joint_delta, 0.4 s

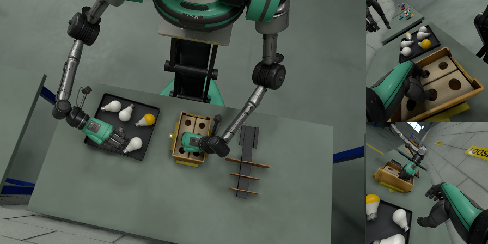R joints 26 42 -20 83 100 -72 -70, 492 -204 1030, 10 36 -93, 24 89 37, 64, tips 15 7 125, 21 86 126, 4 87 125, -12 87 122, -28 89 109. L joints 28 20 -36 77 69 -83 -60, 408 67 896, -21 1 -98, -1 100 1, 17, tips 14 -24 124, 15 -67 125, 7 -45 63, -10 -43 55, -22 -42 51. Torso joints 418. Base. Camera 651 85 1941, -28 -6 -96, -20 98 -1

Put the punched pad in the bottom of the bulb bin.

R500500500500500500500501t500499500i500500500m500500500r500500500l500501500 L496490495466495521474485t502482496i503517495m500500500r500500500l500500500 B500500500
